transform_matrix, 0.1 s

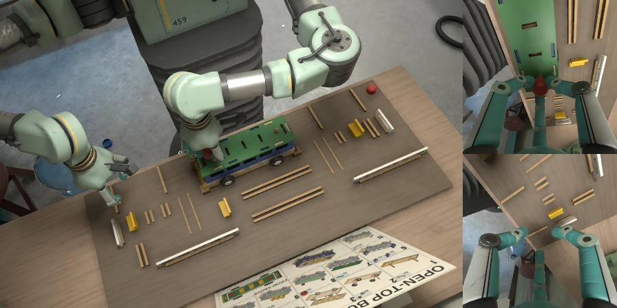R 373 -339 168, 0 0 -100, 50 -87 0, 46, tips 0 -31 147, 27 16 147, -27 15 146. L 376 -100 153, 0 0 -100, 94 34 0, 21, tips 0 18 146, 16 -9 146, -17 -10 146. Base. Camera 781 -131 914, -44 9 -89, 38 92 -9
right matrix: 0.867 0.498 -0.002 0.373 0.498 -0.867 0.002 -0.339 0.000 -0.003 -1.000 0.168; gripper: 0.046; thumb: 0.000 -0.031 0.147; index: 0.027 0.016 0.147; middle: -0.027 0.015 0.146
left matrix: -0.337 0.941 -0.005 0.376 0.941 0.337 0.004 -0.100 0.005 -0.003 -1.000 0.153; gripper: 0.021; thumb: 0.000 0.018 0.146; index: 0.016 -0.009 0.146; middle: -0.017 -0.010 0.146
base: 0.000 0.000 0.000

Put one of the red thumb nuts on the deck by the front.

right matrix: 0.868 0.497 -0.002 0.373 0.497 -0.868 0.003 -0.339 0.000 -0.003 -1.000 0.168; index: 0.027 0.015 0.147; middle: -0.027 0.016 0.147
left matrix: -0.336 0.942 -0.005 0.376 0.942 0.336 0.004 -0.100 0.005 -0.003 -1.000 0.153; gripper: 0.006; thumb: 0.000 0.009 0.141; index: 0.003 -0.002 0.139; middle: -0.004 -0.002 0.139
